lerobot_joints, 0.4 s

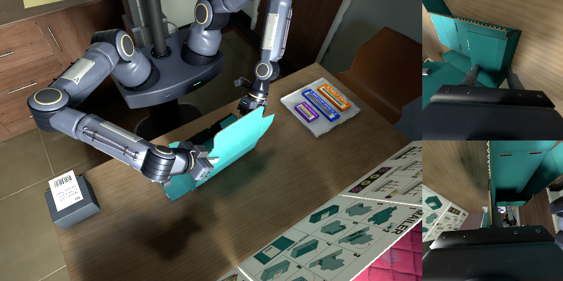R joints 39 66 66 77 -32 64 -77, 557 -100 145, -3 75 -67, -99 -9 -5, 3. L joints 8 38 11 114 15 13 -8, 476 83 72, 26 -50 -83, -9 84 -53, 60. Torso joints 492. Base. Camera 865 -319 847, -44 30 -85, 53 85 2
{"right_j1.pos": 39.2, "right_j2.pos": 66.2, "right_j3.pos": 66.4, "right_j4.pos": 77.4, "right_j5.pos": -32.2, "right_j6.pos": 64.4, "right_j7.pos": -77.4, "right_grip.pos": 2, "left_j1.pos": 8.3, "left_j2.pos": 38.5, "left_j3.pos": 11.5, "left_j4.pos": 113.8, "left_j5.pos": 14.9, "left_j6.pos": 13.3, "left_j7.pos": -7.7, "left_grip.pos": 55, "t1.pos": 491.8, "forward.pos": 0.0, "left.pos": 0.0, "turn_left.pos": 0.0}

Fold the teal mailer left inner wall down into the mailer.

{"right_j1.pos": 39.8, "right_j2.pos": 65.9, "right_j3.pos": 66.5, "right_j4.pos": 78.7, "right_j5.pos": -32.5, "right_j6.pos": 63.3, "right_j7.pos": -77.5, "right_grip.pos": 0, "left_j1.pos": -24.0, "left_j2.pos": 40.9, "left_j3.pos": -16.4, "left_j4.pos": 116.4, "left_j5.pos": 12.8, "left_j6.pos": 4.3, "left_j7.pos": 5.8, "left_grip.pos": 43, "t1.pos": 491.4, "forward.pos": 0.0, "left.pos": 0.0, "turn_left.pos": 0.0}
